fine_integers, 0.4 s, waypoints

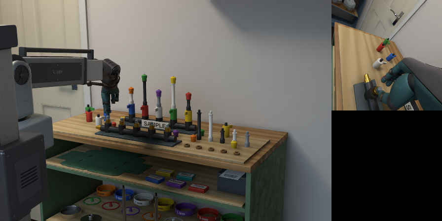R 714 7 951, 4 -1 -100, 86 51 3, 18, tips 15 30 122, 24 63 123, 7 63 123, -8 28 66, -17 31 57. Base. Camera -946 -863 1384, 92 33 -23, 34 -94 -1
71359,680,95133,15414,26955,188,1767,1521,3044,12154,2385,6302,12293,680,6319,12297,-827,2830,6613,-1735,3119,5734,0,0,0

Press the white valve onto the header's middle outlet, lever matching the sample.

74270,3737,96795,12664,28505,167,4266,1518,1782,12251,2385,7588,12321,681,7632,12293,-821,2995,7540,-1739,3210,6864,0,0,0
